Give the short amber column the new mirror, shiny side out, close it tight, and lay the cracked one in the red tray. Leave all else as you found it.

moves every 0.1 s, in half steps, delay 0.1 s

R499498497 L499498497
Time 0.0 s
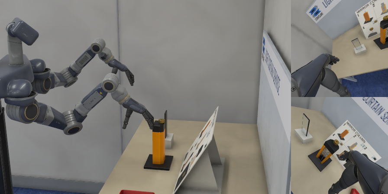C516 R488661685500600500600500510096t515488623i521606624m504606625r487607622l472604602e410661700 L464640789500600500401500490096t515512623i521394624m504394625r487393622l472396602e386637819

R499496497 L499496497
R497492497e500492500 L497490497e500492500
R496484498e500484500 L497482497e500484500
R498474499e500476500 L496474498e500476500
R498466499e501468498 L496466498e501470498
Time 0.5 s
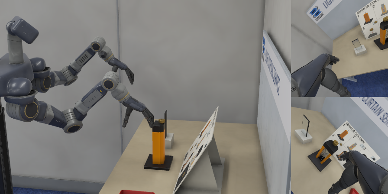C516 R488657685500600500600500510096t515488623i521606624m504606625r487607622l472604602e410658700 L464636789500600500401500490096t515512623i521394624m504394625r487393622l472396602e386633819

R499460497e501460498 L499458497e501462498
R497454497e502454501 L499454497e503456499
R497448497e506452502 L499448497e504452500
R499452497e504456500 L497450497e504456500
R499456497e503458499 L497454497e503458499
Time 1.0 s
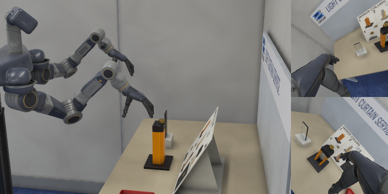C516 R488646685500600500600500510096t515488623i521606624m504606625r487607622l472604602e411648700 L464625789500600500401500490096t515512623i521394624m504394625r487393622l472396602e387624819

R498458499e500458500 L499458497e500460500
R496458498e500458500 L498458499e500460500
R496458498e500458500 L496456498e500460500
R497456497e503458499 L497456497e503458499
R499458497e503460499 L499458497e503460499
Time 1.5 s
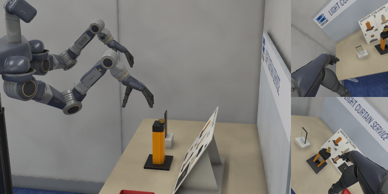C516 R488635685500600500600500510096t515488623i521606624m504606625r487607622l472604602e411637700 L464613790500600500401500490096t515512623i521394624m504394625r487393622l472396602e387612819

R499460497e500462500 L499460497e501462498
R499462497e498462499 L499460497e500462500
R497458497e500458500 L497458497e500460500
R496458498e500458500 L497458497e500460500
R496456498e500458500 L497456497e503458499
